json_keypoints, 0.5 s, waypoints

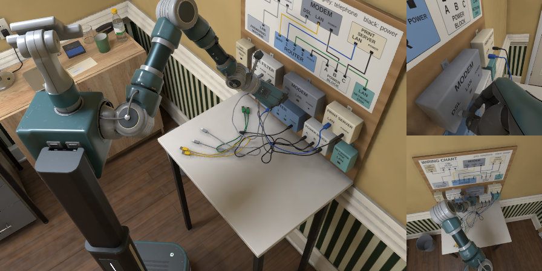R 406 -625 259, 53 -47 -70, -69 -72 -5, 0, tips 14 37 124, 16 58 125, 7 45 63, -10 43 56, -22 41 51. Base. Camera -626 -485 1248, 64 11 -76, 8 -99 -8
{"arm": {"points": [342.0, -568.9, 343.4, 413.0, -617.8, 259.3, 399.1, -632.1, 258.3], "thumb": [13.9, 36.6, 123.5], "index": [15.8, 57.8, 125.0], "middle": [6.8, 45.4, 62.6], "ring": [-10.3, 43.0, 55.8], "little": [-21.8, 41.4, 50.9]}, "base": [0.0, 0.0, 0.000]}

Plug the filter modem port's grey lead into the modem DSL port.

{"arm": {"points": [337.4, -559.4, 331.3, 415.6, -615.4, 258.7, 401.7, -629.8, 257.7], "thumb": [17.4, 53.7, 117.3], "index": [18.9, 38.9, 117.1], "middle": [6.7, 45.4, 62.4], "ring": [-10.4, 43.7, 55.5], "little": [-21.4, 41.4, 50.9]}, "base": [0.1, 0.0, 0.000]}
